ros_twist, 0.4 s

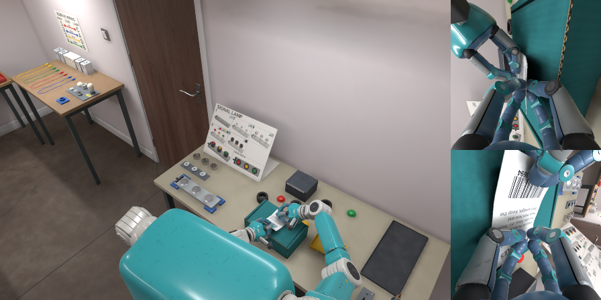R 537 23 94, 1 77 -64, 72 44 54, 8, tips 0 -9 121, 11 0 122, 0 12 123, -6 0 120. L 456 34 102, 88 -23 -42, -47 -64 -61, 3, tips 0 8 123, 8 0 124, 0 -8 123, -8 0 123. Base. Camera -286 -325 1237, 61 46 -65, 55 -83 -7

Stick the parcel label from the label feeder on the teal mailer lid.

right_twist: {linear: {x: 0.001, y: 0.000, z: 0.000}, angular: {x: 0.00, y: 0.00, z: 0.00}}
right_gripper: {position: 0.002}
right_thumb: {thumb_x: 0.000, thumb_y: 0.008, thumb_z: -0.003}
right_index: {index_x: -0.005, index_y: 0.000, index_z: -0.003}
right_middle: {middle_x: 0.000, middle_y: -0.007, middle_z: -0.002}
right_ring: {ring_x: 0.005, ring_y: 0.000, ring_z: -0.001}
left_twist: {linear: {x: 0.001, y: 0.000, z: 0.000}, angular: {x: 0.00, y: 0.00, z: 0.00}}
left_gripper: {position: 0.018}
left_thumb: {thumb_x: 0.000, thumb_y: 0.021, thumb_z: 0.001}
left_index: {index_x: 0.018, index_y: 0.000, index_z: 0.000}
left_middle: {middle_x: 0.000, middle_y: -0.017, middle_z: 0.001}
left_ring: {ring_x: -0.022, ring_y: 0.000, ring_z: 0.001}
cmd_vel: {linear: {x: 0.000, y: 0.000}, angular: {z: 0.000}}
